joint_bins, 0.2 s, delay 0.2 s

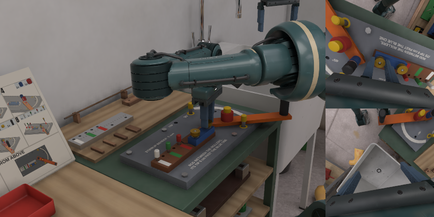R joints 115 9 -95 71 114 -97 63, 481 1 264, 0 0 -100, 0 100 0, 110. L joints 54 92 -63 140 84 -84 92, 276 332 57, 1 0 -100, -70 72 0, 27. Torso joints 366. Base. Camera -681 700 581, 88 -21 -42, -26 -97 -5

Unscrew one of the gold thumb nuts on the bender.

128 128 128 128 128 128 128 255 126 126 131 127 128 126 218 0 128 128 128 128
